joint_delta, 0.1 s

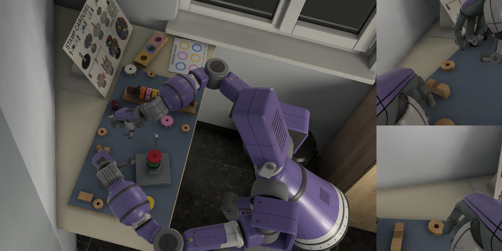R joints 129 36 -88 95 56 -72 94, 669 -89 68, 13 32 -94, 91 -41 -1, 26, tips 16 19 107, 16 76 107, 6 43 74, -10 40 66. L joints 117 29 -74 70 93 -58 8, 661 30 32, -19 -28 -94, -82 58 0, 27, tips 16 -18 107, 16 -75 108, 6 -44 74, -10 -40 66. Torso joints 244. Base. Camera 390 740 1539, 2 -54 -84, -97 -21 12

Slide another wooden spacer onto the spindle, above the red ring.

R484439491383464489541499t500500500i500500500m500500500r500500500 L501501501501500500500501t500500501i500501500m500500500r500500500 B500500500
